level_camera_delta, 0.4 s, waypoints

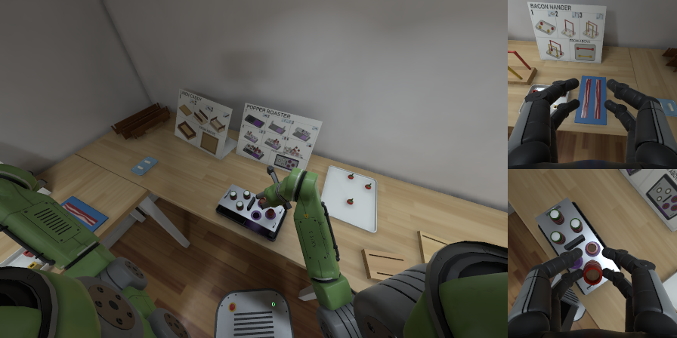R 57 554 334, -22 88 42, 88 -1 48, 27, tips 19 -21 146, 18 22 146, -18 22 147, -18 -22 147. L -699 425 269, -76 58 31, 38 0 93, 40, tips 18 28 147, 18 -28 147, -18 -28 147, -18 28 147. Base. Camera 738, 0 76 65, 100 0 0

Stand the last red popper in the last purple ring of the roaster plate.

R455536481502473503501t500500500i500500500m500493498r500506499 L500500500500500500501t500501500i500500500m500500500r500500500 B500500500
